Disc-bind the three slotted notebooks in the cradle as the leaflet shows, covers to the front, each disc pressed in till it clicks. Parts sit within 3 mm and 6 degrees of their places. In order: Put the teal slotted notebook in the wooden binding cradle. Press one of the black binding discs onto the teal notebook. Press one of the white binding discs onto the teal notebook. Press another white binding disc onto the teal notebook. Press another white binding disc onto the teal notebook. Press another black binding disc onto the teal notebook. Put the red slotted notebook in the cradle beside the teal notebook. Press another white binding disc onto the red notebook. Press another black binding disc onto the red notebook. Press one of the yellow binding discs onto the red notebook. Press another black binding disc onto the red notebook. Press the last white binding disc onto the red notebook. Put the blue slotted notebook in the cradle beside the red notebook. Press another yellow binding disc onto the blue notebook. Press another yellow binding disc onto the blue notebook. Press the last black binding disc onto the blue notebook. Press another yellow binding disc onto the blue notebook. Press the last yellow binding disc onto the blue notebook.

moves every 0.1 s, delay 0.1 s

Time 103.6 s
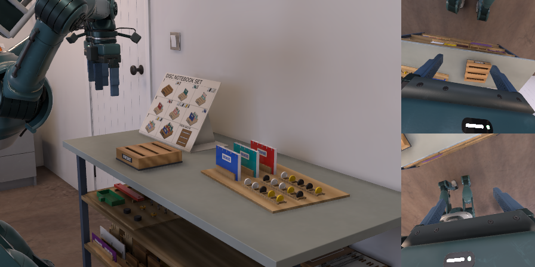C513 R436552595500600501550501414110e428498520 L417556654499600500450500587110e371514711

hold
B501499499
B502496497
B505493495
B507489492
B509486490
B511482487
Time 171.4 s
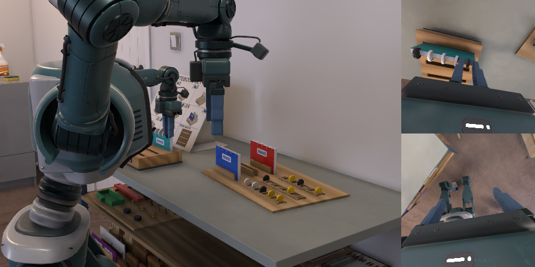C513 R505552489500600501507501400110e466498425 L470609703500600500556500417020e407556663

L509477496500510500500e507501503
L520479493500514500500
L528485491500517500500
L531493489500519500500
L533498489500519500500
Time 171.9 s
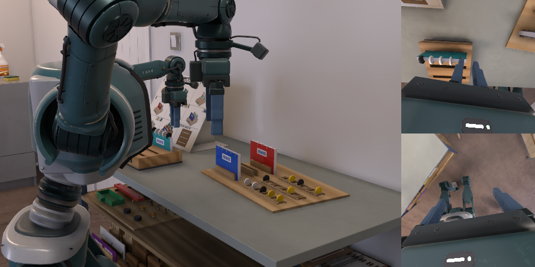C513 R505552489500600501507501400110e465498425 L480600700500600500534500406020e415555666

L534499489500518500500
L534500488500518500500
L533500488500518500500
L533500489500518500500
L534500489500518500500
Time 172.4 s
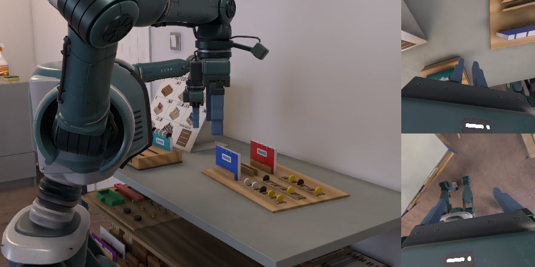C513 R505552489500600501507501400110e465498425 L500599693500600500496500400020e429552669

L534500488500519500500
L533499488500519500500
L533499489500518500500
L533500489500518500500
L533500488500518500500
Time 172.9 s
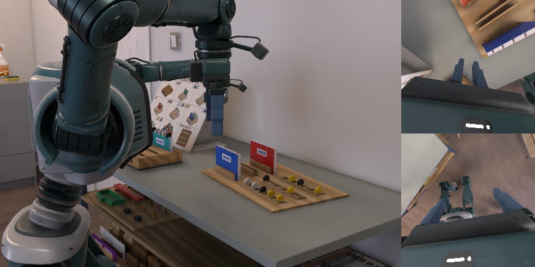C513 R505552489500600501507501400110e465498425 L517599687499600500464500407020e446550669

Re500500501 L534500488500518500500e530494495
L534500489500518499500
L533499489500518499500
L532501488500519500500
L533501488500519500500
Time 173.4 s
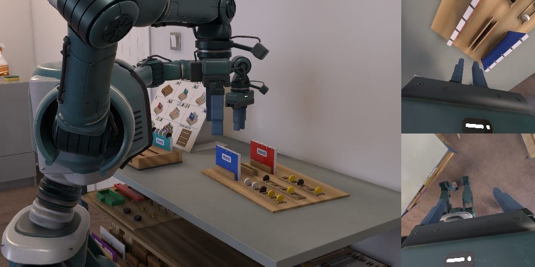C513 R505552489500600501507501400110e465498425 L537599680500600500431500428020e464548665

L533503489500518500500
L532507489500518500500
L525512491500515500500
L513518495500510500500
L505516499500506499500
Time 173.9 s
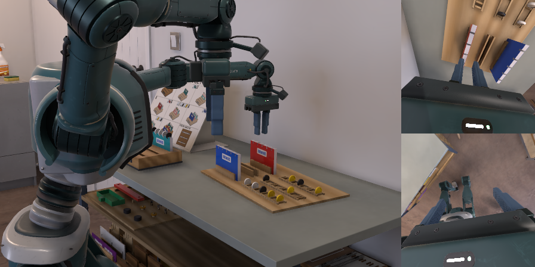C513 R505552489500600501507501400110e465498425 L551604675499600499413499450020e479550658

hold
L500501500
hold
hold
hold
hold
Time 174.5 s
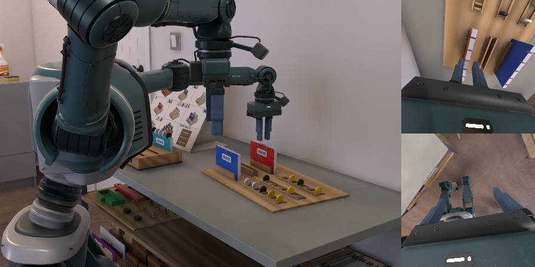C513 R505552489500600501507501400110e465498425 L552607675500600499412500453020e479550658

L500501500
hold
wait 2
L501505501501500500508
L501512501501501500500
L501518501
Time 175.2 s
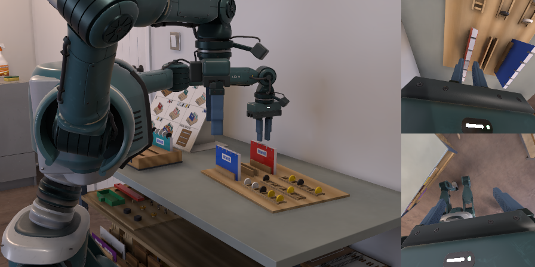C513 R505552489500600501507501400110e465498425 L552609675500600500412500453026e479551658

L501521501
L500518500
L500512500
L500506500
hold
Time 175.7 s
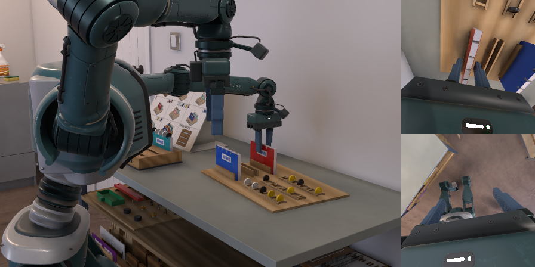C513 R505552489500600501507501400110e465498425 L552618675500600500411500454028e480554658

hold
L500500500500500500472
hold
hold
hold
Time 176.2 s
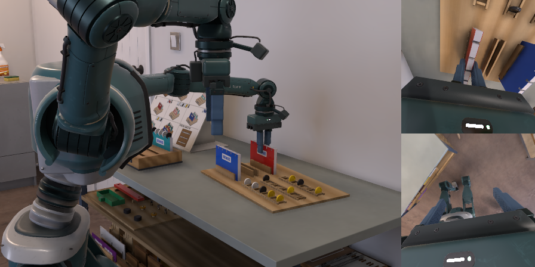C513 R505552489500600501507501400110e465498425 L552618675500600500411500454012e480554658

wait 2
L500498500
L500488500
L499475500
L493462502499499500500
L484456505
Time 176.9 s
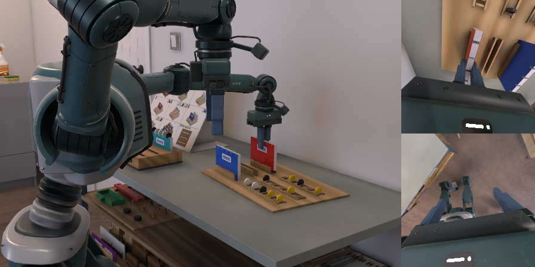C513 R505552489500600501507501400110e465498425 L552610675500600500411500454012e478551659

L471459509500499500500
L461467512500498501500
L454476514
L451483516499499500500
L449488516499498500500
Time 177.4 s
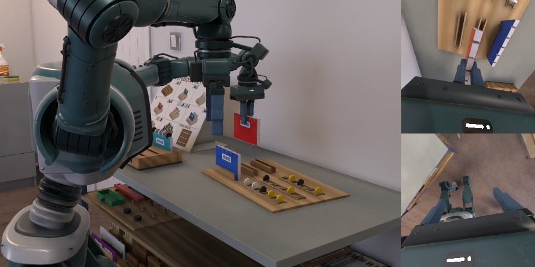C513 R505552489500600501507501400110e465498425 L529591683501600500413501451012e457548667

L448490516
L447493516500499501500
L447496517500498501500
L447497517
L448498516499499500500e460512496
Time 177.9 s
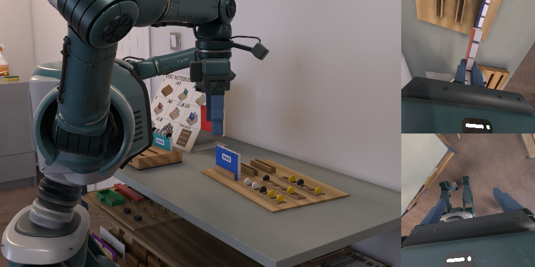C513 R505552489500600501507501400110e465498425 L503587691500600500414500449012e431552669

L448500516499499500500e462515493
L447500516500498501500e463510492
L447501516500498501500e462500490
L447502517e460493487
L448504517500499500500e462486486
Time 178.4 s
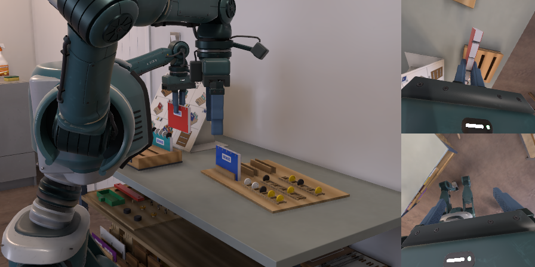C513 R505553489500600501507501400110e465498425 L474588700500600500416500446012e409555664

Re500499501 L451509516500498500500e465481484
L460523513e472485485
L471535509e481495489
Re500500500 L483536505500499501500e489503493
L493530502
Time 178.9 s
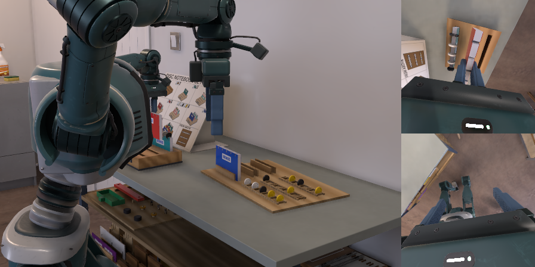C513 R505552489500600501507501400110e465498425 L452600707500600499417500445012e396550657

L499516500501499500500
L500504500
L500500500500500500500
hold
hold
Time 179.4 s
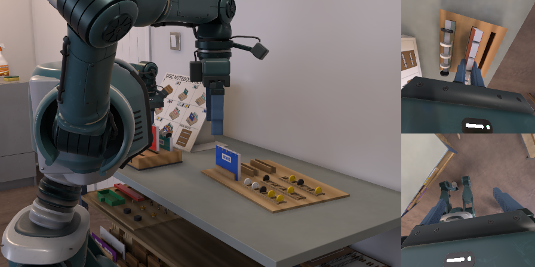C513 R505552489500600501507501400110e465498425 L452606707500600500417500444012e396550657

L501502499
L502505499
L501510499
L500514500
L500518499
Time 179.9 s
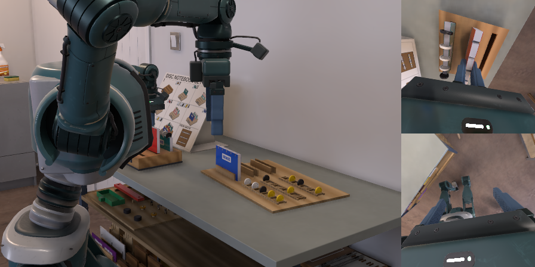C513 R505552489500600501507501400110e465498425 L452609707500600500418500443012e396551657

L502525498
L504525496e502505502
L505521493e502505502
L505520494e502505500
hold
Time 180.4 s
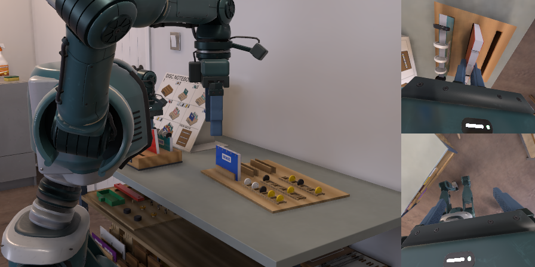C513 R505553488500600501507501400110e465498425 L451615707501600500417501443011e396552657

hold
hold
L502502499
L501495500501500501500
L501490500504500503500
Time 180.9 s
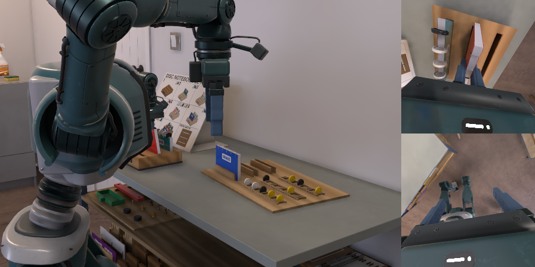C513 R505553489500600501507501400110e465498425 L452615707500600500417500444012e397552657

L501486499508501505500
L501487499510501506500
L501490499510500506500
L502492499509500506500
L501494499509500505500
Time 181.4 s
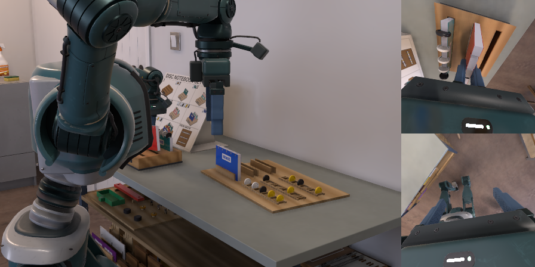C513 R505552489500600501507501400110e465498425 L452609707489598515417500444012e396548657

L501496499507500504500
L500497499505500503500
L501498500502500502500
L500499500
hold
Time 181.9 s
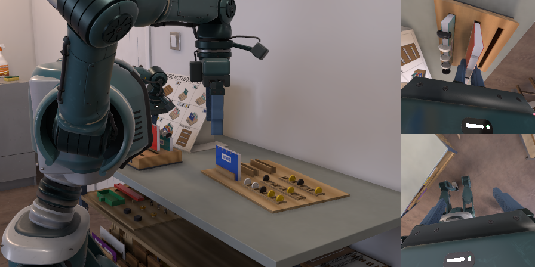C513 R505552489500600501507501400110e465498425 L452607707483596524417500444012e396546657

hold
L499503500e499505500
L498506500
L498506500
L499505500
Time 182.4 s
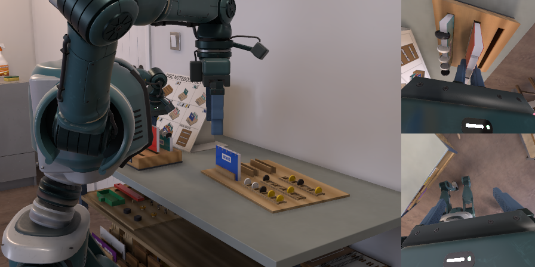C513 R505552489500600501507501400110e465497425 L452609707483596524417500444012e396547657

L500508500
L500512500
L500517500
L500520500
L500517500
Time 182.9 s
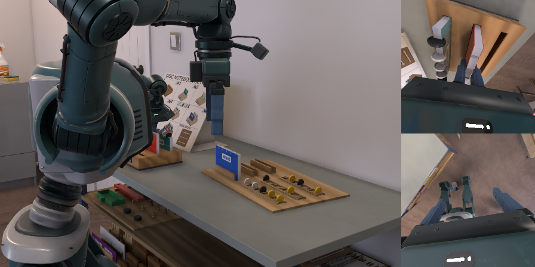C513 R505552489500600501507501400110e465498425 L452617707483596524417500444012e397548658

L500512500
hold
L500502499
hold
hold
L500502500501500501510
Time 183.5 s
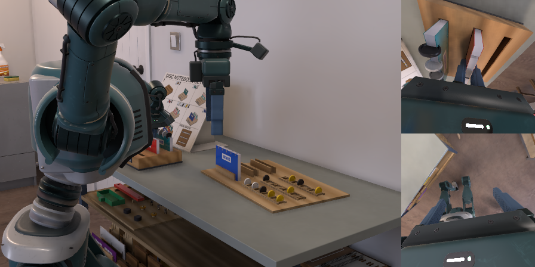C513 R505552489500600501507501400110e465497425 L452620707484596524418500443012e398548658

L500502500501500501508
hold
hold
L500494499
L500486500e495502497
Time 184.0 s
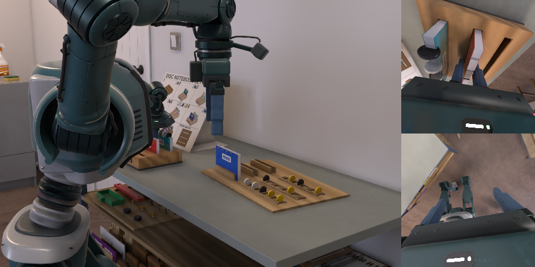C513 R505552489500600501507501400110e465498425 L452620706483595525417500444020e398547658

L500474500499499500500
L501461499499496499500
L507458493499492499500
L515463484498488499500e508500505
L525474475497485498500e515503509
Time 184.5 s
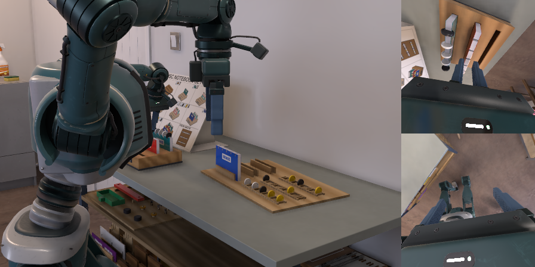C513 R505552489500600501507501400110e465498425 L455601703482596521424500435020e398547658

L534488468497484497500e519504511
L538497464498484498500e525503513
L539500463498484498500e527504513
L538502463498484497500e529505512
L538502464498484497500
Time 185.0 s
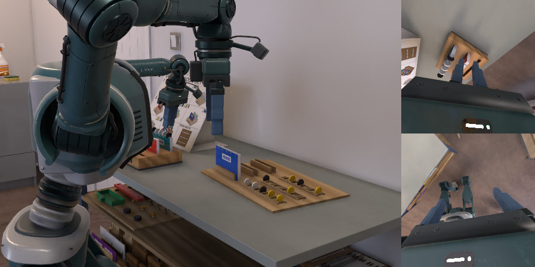C513 R505552489500600501507501400110e465498425 L475597684482598511448500415020e411549664

L539502463498484497500
L539503463499484497500
L539504464499484496500
L539504464499483496500
L539505464499483496500
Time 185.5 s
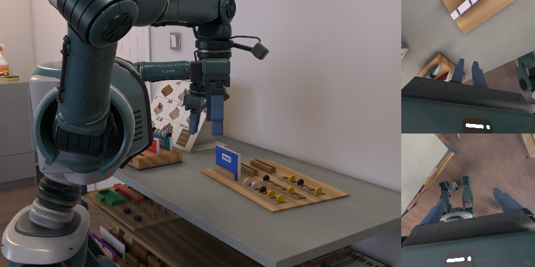C513 R505552489500600501507501400110e465498425 L496599663485599504477500403020e430550669

L539506464499484496500
L538507464500484496500
L538508464500484496500
L538509465500484496500
L538511465500484496500
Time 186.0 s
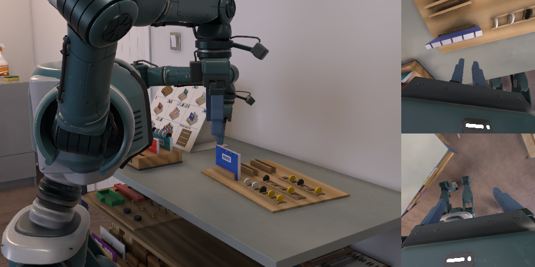C513 R505552489500600501507501400110e465498425 L517603643491600500507500400020e451553668

L537515466500484496500e538504491
L536519467501484496500
L534523470501484496500
L529530473501484497500
L521532481501486497500
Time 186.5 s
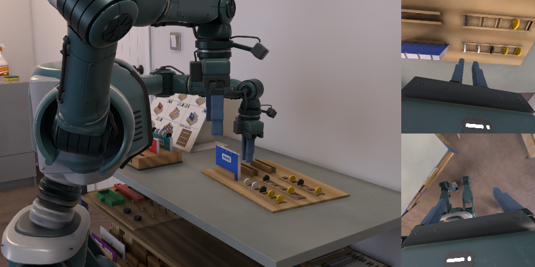C513 R505552489500600501507501400110e465498425 L538617625498600499540500408020e472558662

L511530490501490497500
L504521497501494498500
L501509500
hold
hold
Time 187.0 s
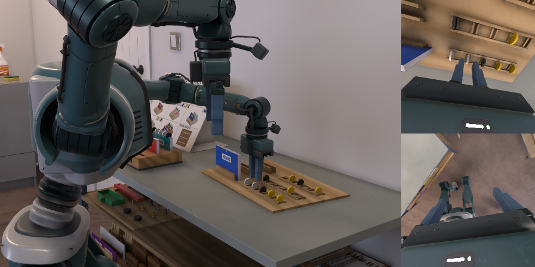C513 R505552489500600501507501400110e465498425 L540624623500600500547500412020e475561660

hold
L499506501
L499511501
L499513500
L500511500
L500506500
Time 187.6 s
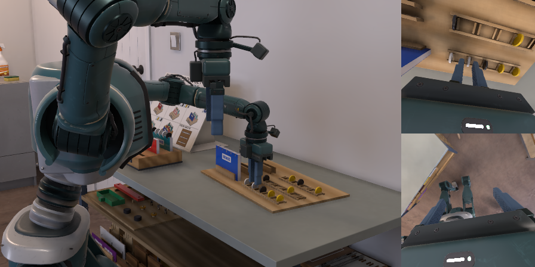C513 R505552489500600501507501400110e465498425 L539629623500600500547500412020e475563660

hold
hold
hold
L500500500500500500480
hold
hold
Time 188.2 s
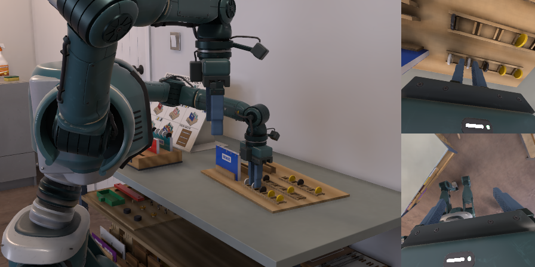C513 R505552489500600501507501400110e465498425 L539630623500600500547500412009e475563660

hold
hold
hold
L500494501
L499482501
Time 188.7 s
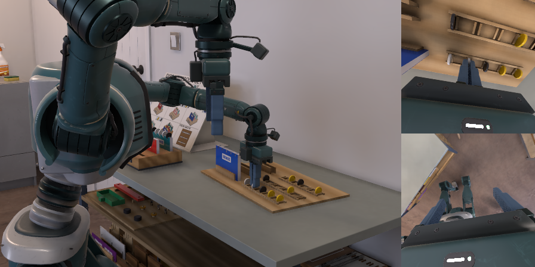C513 R505552489500600501507501400110e465498425 L539629623500600500547500412003e475563660

L494471506
L486463513500499500500
L478464522
L472470528500499501500
L468476532499499501500
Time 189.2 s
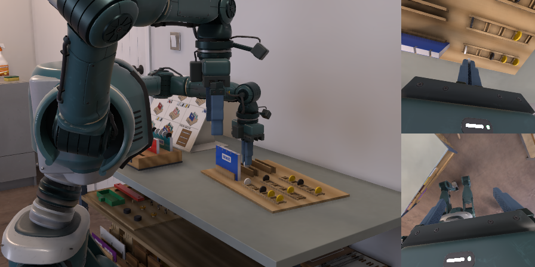C513 R505552489500600501507501400110e465498425 L528610634500600500548500412003e463556665

L466481534
L465485535500499500500
L464488535500498500500
L464491536
L464493536500499501500
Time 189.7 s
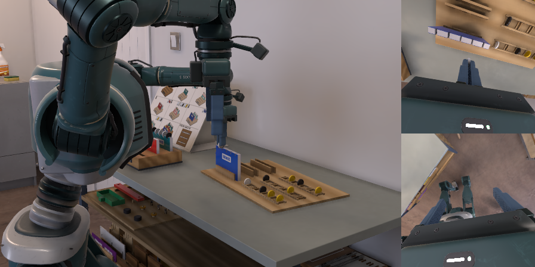C513 R505552489500600501507501400110e465498425 L511603652501600500550499413003e437551669

L463494536
L463495537500499501500e460498496
L463496537500498500500
L463497536
L462498536501499501500
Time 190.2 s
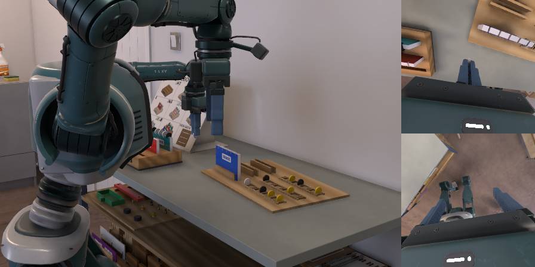C513 R505552489500600501507501400110e465498425 L490600672501600499552499414003e415549666

L463498536
L463499537500499500500
L463500537500498500500e478500490
L463500536e482501491
L463500536500499501500e485500492
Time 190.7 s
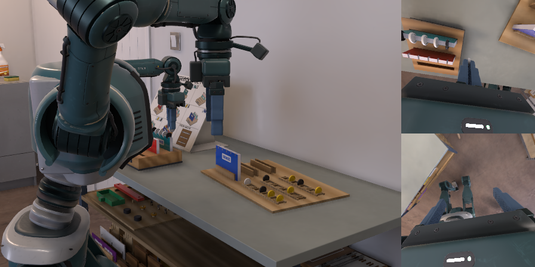C513 R505552489500600501507501400110e465498425 L468600694500600500554499416003e402548660

L463501536e489500494
L463502536501499500500e491500495
L463504535501498500500e493500496
L464506534e498500499
L471509529e501502501
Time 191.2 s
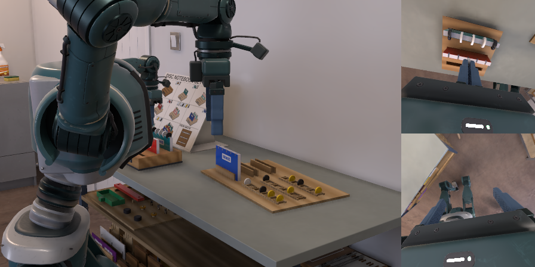C513 R505553489500600501507501400110e465498425 L449601712500600500556499417003e398548658

L481512519
L490510510
L496505504
L500501500500499500500
hold
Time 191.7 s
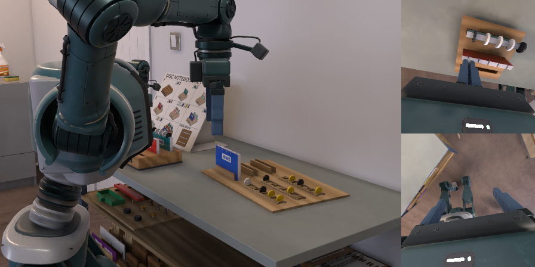C513 R505552489500600501507501400110e465498425 L444605718500600500556500417003e398549658

hold
L501503501
L501506501
L501509501
L500510500
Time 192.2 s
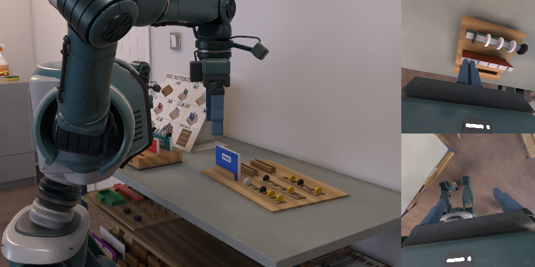C513 R505552489500600501507501400110e465498425 L444608718500600500556500417003e399549659

L500512500
L500512500
hold
L500507500
L500501500
